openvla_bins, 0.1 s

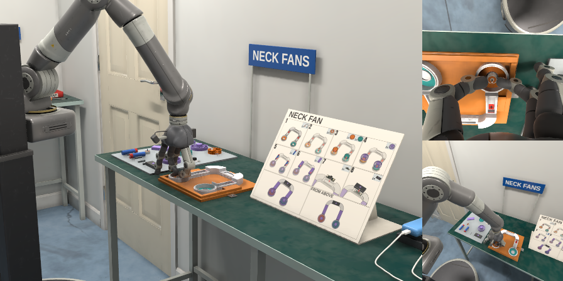R -107 115 1831, 0 97 24, -56 -20 80, 15, tips 0 -21 158, 30 95 177, 0 17 160, -30 95 177. Camera 1378, 1 -97 -24

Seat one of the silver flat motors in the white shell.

128 128 128 128 128 128 42 128 127 128 128 128 128 128 130 128 128 128 128
